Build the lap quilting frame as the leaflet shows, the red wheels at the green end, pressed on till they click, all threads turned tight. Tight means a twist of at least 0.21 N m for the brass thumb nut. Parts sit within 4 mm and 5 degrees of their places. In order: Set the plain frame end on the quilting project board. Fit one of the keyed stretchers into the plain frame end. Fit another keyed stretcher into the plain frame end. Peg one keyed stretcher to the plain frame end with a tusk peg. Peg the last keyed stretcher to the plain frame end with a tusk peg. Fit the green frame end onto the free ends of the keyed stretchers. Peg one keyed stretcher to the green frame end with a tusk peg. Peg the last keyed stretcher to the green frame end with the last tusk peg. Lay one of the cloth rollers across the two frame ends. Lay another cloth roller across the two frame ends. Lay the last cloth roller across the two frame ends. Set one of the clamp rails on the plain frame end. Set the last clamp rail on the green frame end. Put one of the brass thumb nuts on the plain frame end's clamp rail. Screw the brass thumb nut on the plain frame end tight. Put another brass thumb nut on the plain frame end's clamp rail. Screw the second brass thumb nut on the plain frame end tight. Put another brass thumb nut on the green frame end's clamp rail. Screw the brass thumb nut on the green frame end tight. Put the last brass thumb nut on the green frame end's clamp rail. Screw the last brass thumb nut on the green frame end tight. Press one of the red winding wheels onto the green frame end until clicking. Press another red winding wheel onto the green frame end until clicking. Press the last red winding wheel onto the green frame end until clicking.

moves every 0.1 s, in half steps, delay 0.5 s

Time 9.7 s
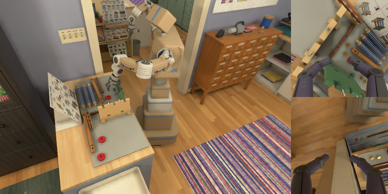C543 R467703676484599499505500400050t500466646i500533647e510630719 L442722500473596507410472533045t500531646i500470646e504646464

L503496500
B502499496
B509497483
B519493465
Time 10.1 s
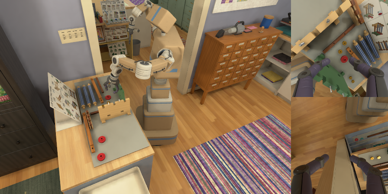C543 R467703676484599499505500400050t500466646i500533647e511630719 L441722502472595510407470521045t500531646i500470646e504647465

B527489450
B532487441
B531487443
B527489450
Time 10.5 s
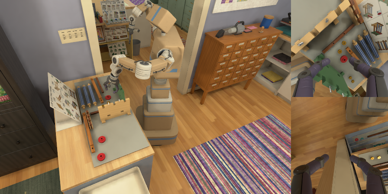C543 R468703677483599500503500400050t500466646i500533647e511630720 L438722505472595511407470523045t500531646i500470646e500647466

B518493466
R508496497501500502500 B508497485
hold
hold
